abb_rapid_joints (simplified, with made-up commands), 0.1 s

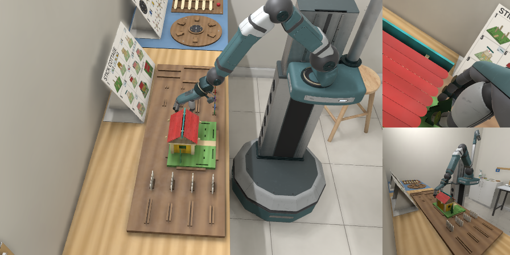R joints 79 39 112 -13 18, 200 -569 90, 20 -7 -98, -5 -100 6, 17, tips 15 31 124, 21 63 126, 4 63 125. Torso joints 629. Base. Camera 1255 -483 1258, -65 -3 -76, -6 100 1
MoveAbsJ [78.6,38.7,111.8,-12.5,18.0], v10, fine, tool0;
g_MoveTo 16.9;
Set_thumb [14.7,30.8,124.2];
Set_index [21.0,62.8,125.6];
Set_middle [3.9,62.5,125.3];
Set_torso [628.9];
Set_base [0.0,0.0,0.0];

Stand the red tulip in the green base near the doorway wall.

MoveAbsJ [78.6,35.5,112.2,-9.7,18.0], v150, fine, tool0;
g_MoveTo 17.1;
Set_thumb [14.7,30.7,124.3];
Set_index [21.1,62.9,125.6];
Set_middle [3.9,62.7,125.2];
Set_base [0.1,0.0,0.0];
